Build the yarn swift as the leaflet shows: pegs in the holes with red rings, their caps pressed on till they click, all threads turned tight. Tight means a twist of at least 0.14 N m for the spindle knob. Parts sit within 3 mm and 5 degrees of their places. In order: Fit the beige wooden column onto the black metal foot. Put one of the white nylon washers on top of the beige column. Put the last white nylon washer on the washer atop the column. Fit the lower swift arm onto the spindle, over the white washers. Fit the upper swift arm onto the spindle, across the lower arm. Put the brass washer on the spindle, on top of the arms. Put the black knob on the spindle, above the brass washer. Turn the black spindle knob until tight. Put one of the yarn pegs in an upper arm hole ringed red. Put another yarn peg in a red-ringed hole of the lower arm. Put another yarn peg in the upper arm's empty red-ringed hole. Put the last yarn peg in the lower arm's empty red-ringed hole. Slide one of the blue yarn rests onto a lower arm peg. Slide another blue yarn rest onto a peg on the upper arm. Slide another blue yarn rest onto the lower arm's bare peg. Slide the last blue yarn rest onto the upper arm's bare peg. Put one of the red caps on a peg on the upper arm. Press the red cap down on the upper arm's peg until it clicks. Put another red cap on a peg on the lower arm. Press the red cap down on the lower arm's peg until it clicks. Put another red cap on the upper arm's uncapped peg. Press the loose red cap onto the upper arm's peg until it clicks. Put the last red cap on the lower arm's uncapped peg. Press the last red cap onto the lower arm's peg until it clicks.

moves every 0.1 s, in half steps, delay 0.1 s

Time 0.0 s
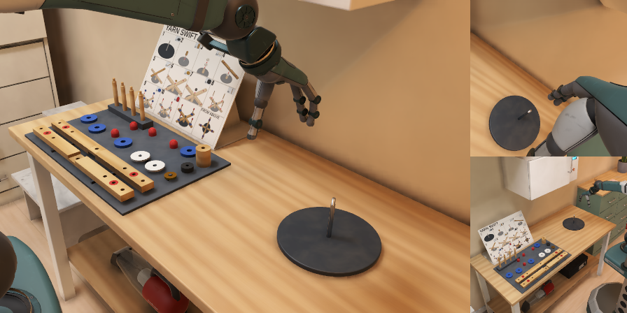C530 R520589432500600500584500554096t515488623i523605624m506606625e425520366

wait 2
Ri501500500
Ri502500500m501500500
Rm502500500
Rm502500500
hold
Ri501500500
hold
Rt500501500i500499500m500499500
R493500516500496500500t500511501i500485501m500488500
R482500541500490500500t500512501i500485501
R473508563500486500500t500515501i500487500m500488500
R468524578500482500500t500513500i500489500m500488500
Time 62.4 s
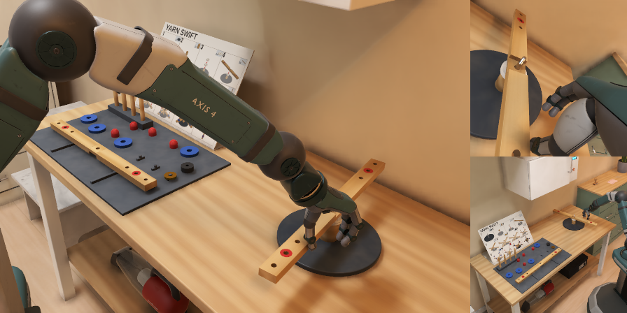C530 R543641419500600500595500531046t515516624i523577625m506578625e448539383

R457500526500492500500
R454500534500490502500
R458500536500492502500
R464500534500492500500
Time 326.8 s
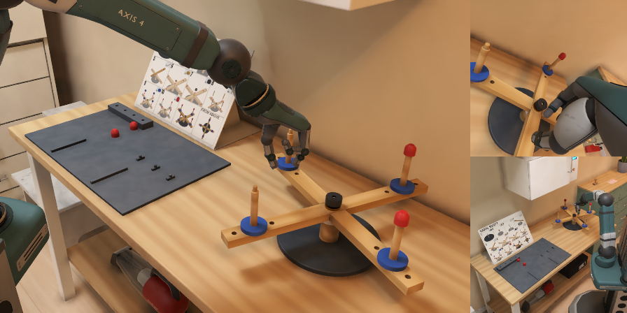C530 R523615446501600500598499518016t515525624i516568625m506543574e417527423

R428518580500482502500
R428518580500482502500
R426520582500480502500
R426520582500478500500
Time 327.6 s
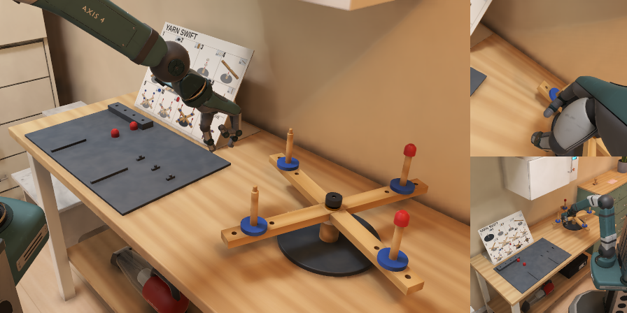C530 R494622477501600500589499546016t515525624i516569625m506544574e403523427

R424520582500476502500
R424520582502476500500
R426518582502476500500
R424518582500476502500
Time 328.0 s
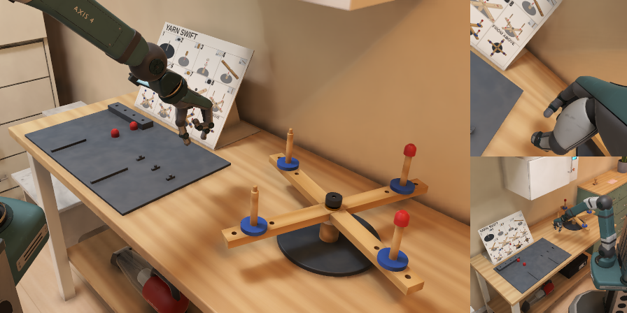C530 R478627493501600500579499561016t515525624i516569625m506544574e400522430

R424520582500476502500
R422520582502476500500
R422520582502476500500
R422520582500476502500
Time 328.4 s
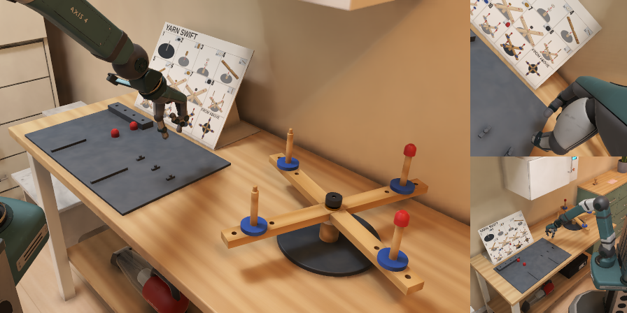C530 R461631512501600500565499576016t515525624i516569625m506544574e400523435

R422518582500476502500
R422518582502476500500
R422518582502476500500
R424520580500478502500
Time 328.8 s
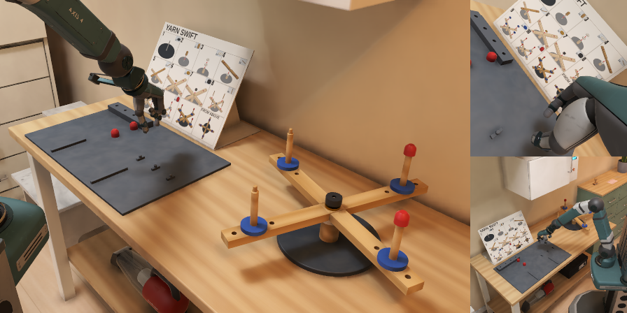C530 R445635528501600500551500586016t515525624i516569625m506544574e399525443

R424520580500480502500
R422520580502480500500
R422520580502480500500
R424520580502480500500
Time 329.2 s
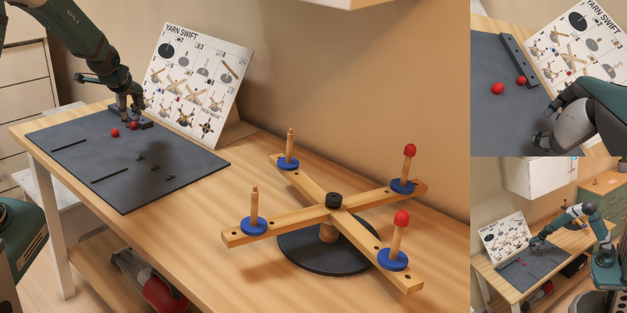C530 R430640545500600500536500593016t515525624i516569625m506544574e398529453

R426520576502482500500
R435522565502486500500
R449526553500488500500
R466522534
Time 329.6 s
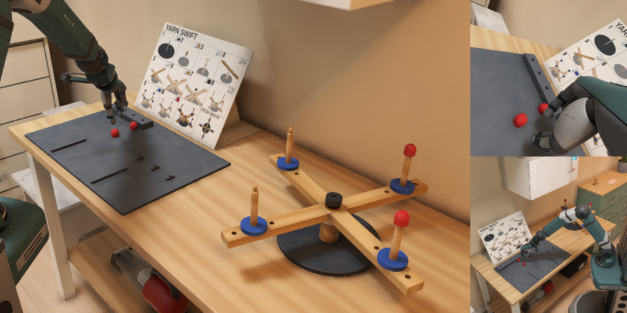C530 R416644559500600500524500597016t515525624i516569625m506544574e396535464

R485510515
R496500504502500500500
hold
hold
R500514500
